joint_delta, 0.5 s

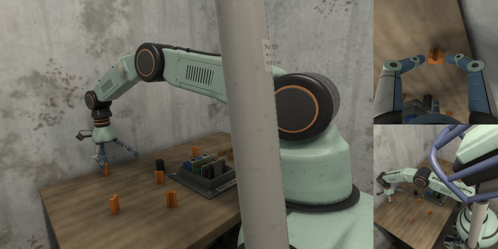R joints -14 61 46 -2 66 72, 645 161 57, -1 0 -100, 53 -85 -1, 101, tips 0 -32 146, 27 16 147, -97 56 127. Torso joints 275. Base. Camera -226 421 397, 77 -59 -24, -62 -78 -6

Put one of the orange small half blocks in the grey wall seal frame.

R500504501500494500493t500507501i497498501m500500500 B500500500
